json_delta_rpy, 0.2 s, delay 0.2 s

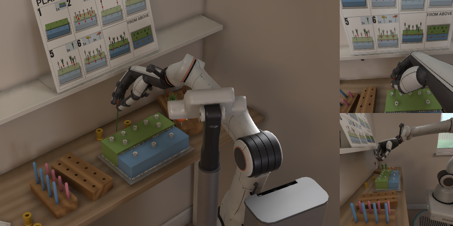R 538 156 233, 12 63 -77, 99 -5 12, 3, tips 21 54 177, 35 79 178, 9 79 177, -14 60 80, -31 59 72. Base. Camera -924 669 1292, 74 -35 -58, -43 -90 0

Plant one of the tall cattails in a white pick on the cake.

{"arm": {"position": {"x": 0.6, "y": 1.5, "z": -1.6}, "grip": 0.00}}
